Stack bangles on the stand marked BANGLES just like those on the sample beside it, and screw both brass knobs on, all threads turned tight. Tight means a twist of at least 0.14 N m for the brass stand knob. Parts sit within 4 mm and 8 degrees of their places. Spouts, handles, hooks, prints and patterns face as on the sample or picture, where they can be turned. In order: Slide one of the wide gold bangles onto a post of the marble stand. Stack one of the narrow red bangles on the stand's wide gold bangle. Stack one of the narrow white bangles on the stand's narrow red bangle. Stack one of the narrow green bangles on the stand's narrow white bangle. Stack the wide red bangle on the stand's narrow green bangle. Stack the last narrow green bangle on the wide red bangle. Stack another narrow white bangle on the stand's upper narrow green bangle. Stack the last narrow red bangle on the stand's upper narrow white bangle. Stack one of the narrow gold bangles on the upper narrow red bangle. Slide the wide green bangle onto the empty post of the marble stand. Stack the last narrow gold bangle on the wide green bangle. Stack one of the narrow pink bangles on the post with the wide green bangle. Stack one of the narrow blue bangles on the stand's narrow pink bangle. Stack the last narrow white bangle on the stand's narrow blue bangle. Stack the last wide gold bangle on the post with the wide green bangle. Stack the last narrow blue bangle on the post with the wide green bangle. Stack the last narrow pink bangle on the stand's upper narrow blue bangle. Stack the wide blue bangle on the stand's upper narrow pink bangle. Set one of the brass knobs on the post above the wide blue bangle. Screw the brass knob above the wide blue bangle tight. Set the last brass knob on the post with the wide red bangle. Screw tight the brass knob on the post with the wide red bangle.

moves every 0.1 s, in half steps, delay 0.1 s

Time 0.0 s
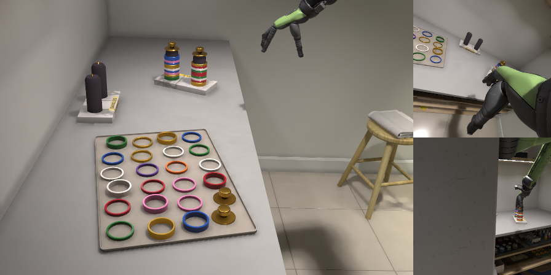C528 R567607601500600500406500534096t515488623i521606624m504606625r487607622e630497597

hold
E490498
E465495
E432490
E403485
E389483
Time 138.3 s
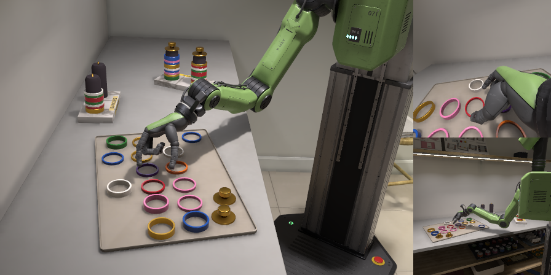C528 R477650493495574432400500507044t515506625i515587626m506544574r490541566e546637581

R494532480
R499528494500498500500
R500524500
R500522500
R500514500500500500500
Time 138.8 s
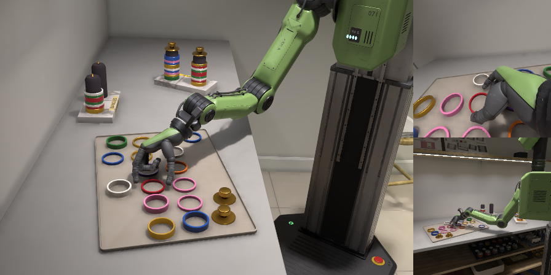C528 R476658488498574432400500503044t515506625i515587626m506544574r490541566e547636577

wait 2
Rt499502500i500497500
hold
Ri500496500
Rt499502500i500496500
Ri500496500
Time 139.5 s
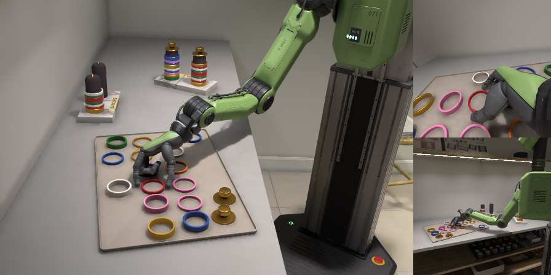C528 R476660488498574432400500503041t516507625i515584626m506544574r490541566e547636577

Rt499497500i500496500
Ri500495500
Ri500495500
Rt500497500i500494500
Ri500494500
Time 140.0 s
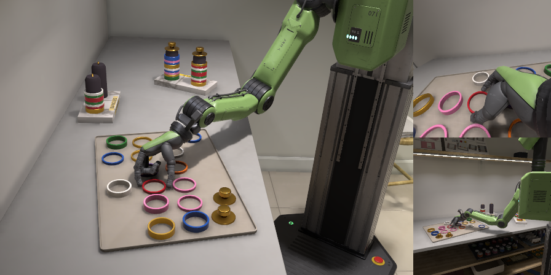C528 R476660488498574432400500503040t515505625i515577626m506544574r490541566e547636577

Rt500501500i500498500
Ri500499499m500500498r500500499
Rt499504500i500498499r500500498
Rm500500497
Rr500500498
Rt499502500
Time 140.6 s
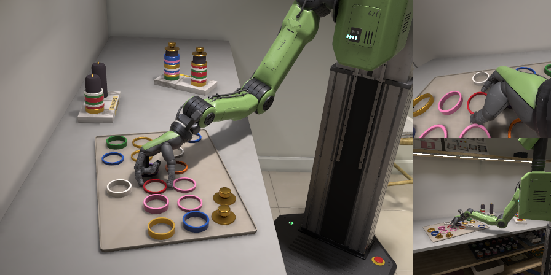C528 R476660488498574432400500503040t516504625i515574625m506544571r490541564e547636577

hold
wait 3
R500480500
R497460503500502500500
R487444522498510500500
R475438545497518497500
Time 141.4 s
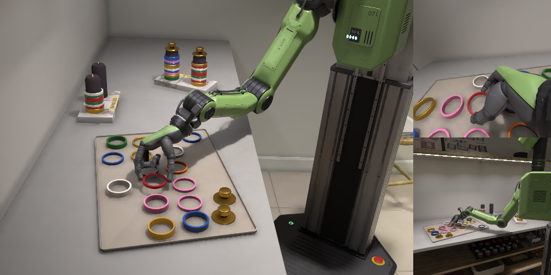C528 R475654489497574432400500505040t515504625i515574625m506544571r490541563e547636577

R464442566497522497500
R455450578500524500500
R452458583502526499500
R451462585502528499500
R453462588504528499500
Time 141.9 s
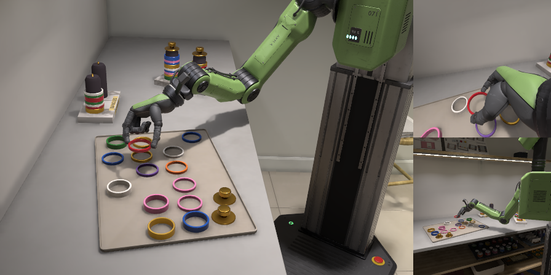C528 R463640508482573434404502527040t515504625i515574625m506544571r490541563e538633588

R452464589504530501500
R452466589502532500500
R454466590502532500500t501503500
R454466590504534501500
R454466590504534501500
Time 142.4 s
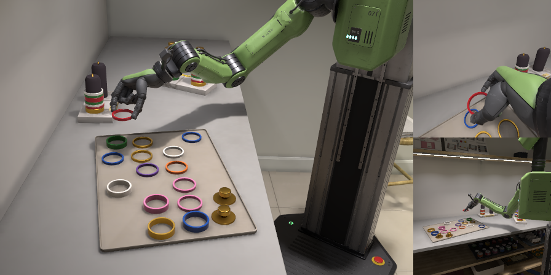C528 R451631531466574443414501552040t515504625i515574625m506544571r490541563e528625602

R456466590502536500500
R458468591502536500500
R458468593501536502500
R458470593501536502500
R458476593501536502500
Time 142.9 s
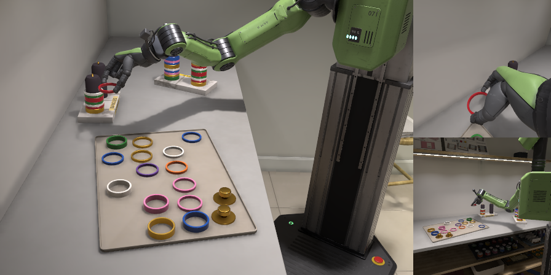C528 R437622558447575461439498579040t515504625i515574625m506544571r490541563e520615612

R458480591501536502500
R461490587500536502500
R465498580498534501500
R474502560498524500500
R483504539498516500500
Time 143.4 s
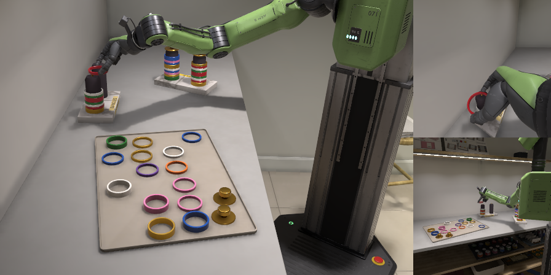C528 R426619582436574479467499594040t515504625i515574625m506544571r490541563e516607618

R491502521498510501500
hold
R502500500
hold
hold
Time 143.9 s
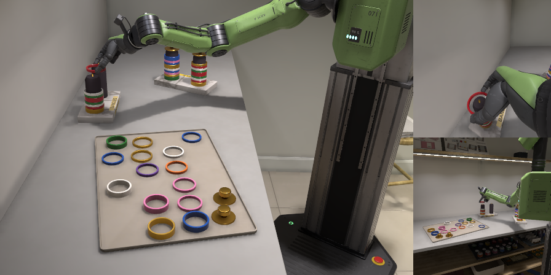C528 R424619586435573481473500596040t515504625i515574625m506544571r490541563e515605618

hold
R490506508
R482512516500502498500
R481518518
R487524513
R494526507502498500500
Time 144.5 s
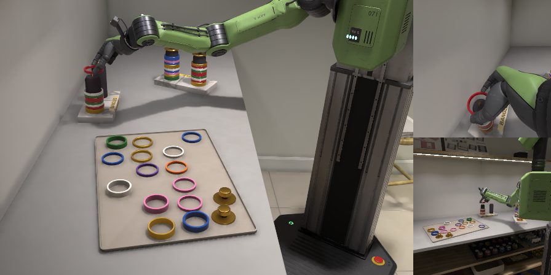C528 R421622589435574482474500596040t515504625i515574625m506544571r490541563e515605618

R500524502502496500500
R500522500
R500524500500498500500
R500532500500496502500
R500540500500494502500
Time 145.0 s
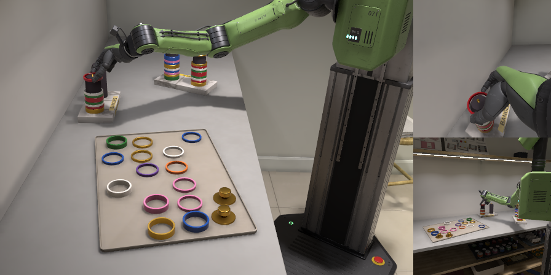C528 R420629590436574481471500596040t515504625i515574625m506544571r490541563e516607619

R500540502500494500500
R500532500500494500500
R500518498
hold
hold
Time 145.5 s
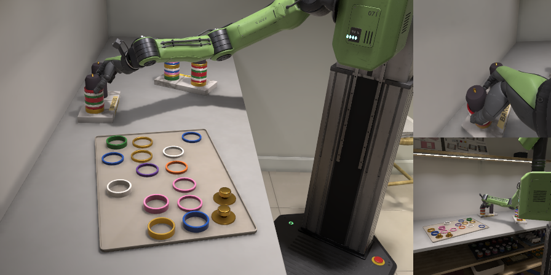C528 R420638590436574478467500594040t515504625i515574625m506544571r490541563e518610621

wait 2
Rt500502500i500498500
Rt500501500i500499500
Rt500499500i500501500
Rt500498500i500502500
Rt500496500i500504500
Rt500496500i500507500m500500501r500500501
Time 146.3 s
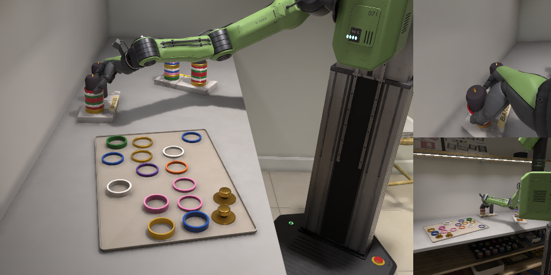C528 R420638590436574478467500594042t515503625i515576625m506544571r490541563e518610621

Rt500499500i500511500m500500502r500500502
Rt500503500m500500502r500500502
Rt500505500m500500502r500500502
Rt500505500
Rt500503500m500500501
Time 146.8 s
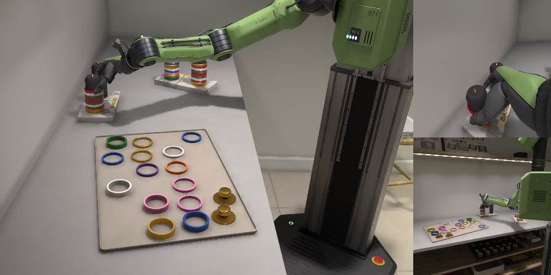C528 R420638590436574478467500594049t515502625i515587625m506544573r490541565e518610621

hold
hold
R512490503500506500500t500502500i500497500
R523480507500512500500m500500499r500500499
R533470510500516500500t500501500i500501500m500500501r500500501
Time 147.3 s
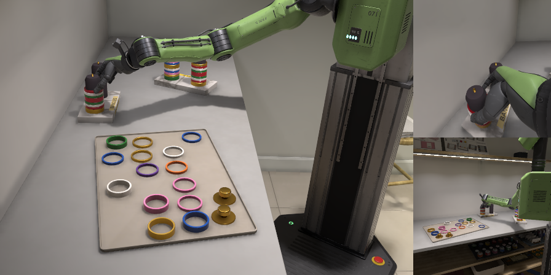C528 R421637590436574479468500595045t515506625i515587625m506544574r490541566e518610621

R539464509502518500500i500502500m500500501r500500501
R543468500506510499500t500499500
R546476488511498496500
R549490466512482494500
R550504446510472494500
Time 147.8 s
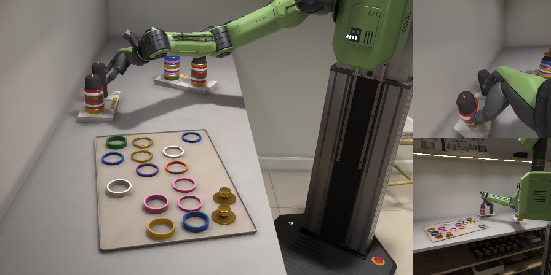C528 R432629591435575488477496597044t515506625i515587625m506544575r490541566e519608624

R548516433506466493500
R546518428503464495500
R544520428501464494500
R544520428499464496500
R542522426497464497500
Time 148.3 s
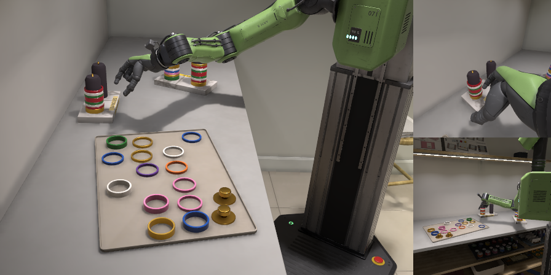C528 R445633573444579474449492585044t515506625i515587625m506544575r490541566e523614625

R542522426494464499500
R544522426494464499500
R546522425494466499500
R548524425492466500500
R548526425490466500500
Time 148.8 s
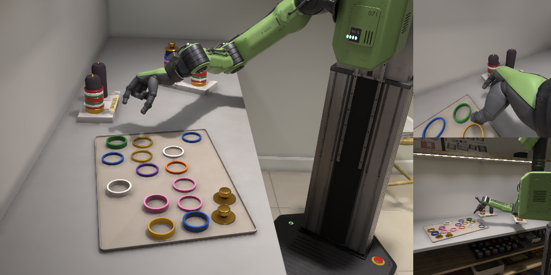C528 R458638552458578454423496564044t515506625i515587625m506544575r490541566e529622622

R546530428490466500500
R542534434492470500500
R531534454496478501500
R519528474498484500500
R509518488500492500500
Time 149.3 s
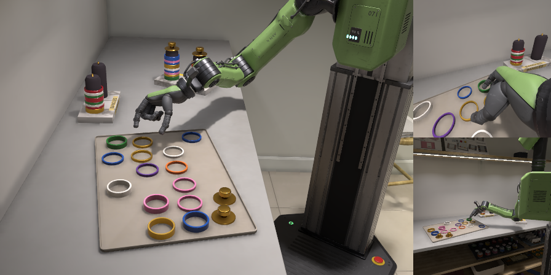C528 R469646534473574438408500540044t515506625i515587625m506544575r490541566e538631618

hold
hold
hold
hold
R489506485500498500500
R480514471500494500500
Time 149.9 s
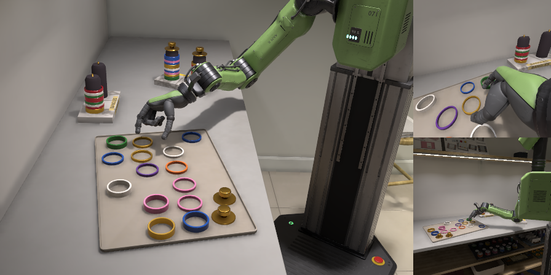C528 R470649533476574438407500536044t515506625i515587625m506544575r490541566e540632618

R474524463500492500500
R475532465500492500500
R485530478498494500500
R496528493498496500500
R500526502500496500500
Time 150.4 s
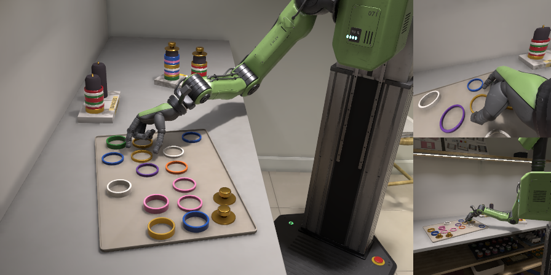C528 R465656524480574436405500530044t515506625i515587625m506544575r490541566e540635608

R500522502
R500512500500498500500
hold
hold
hold
hold
